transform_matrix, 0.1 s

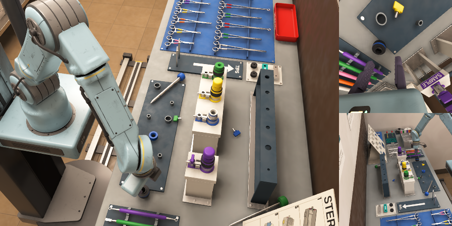R 457 -187 87, 8 27 -96, 39 88 28, 49. Base. Camera 597 -623 917, -12 62 -77, 98 19 0
matrix: -0.916 0.392 0.082 0.457 0.399 0.876 0.271 -0.187 0.035 0.281 -0.959 0.087; gripper: 0.049
base: 0.000 0.000 0.000

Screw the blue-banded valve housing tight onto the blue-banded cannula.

matrix: -0.961 0.274 0.029 0.444 0.274 0.940 0.204 -0.194 0.028 0.204 -0.979 0.064
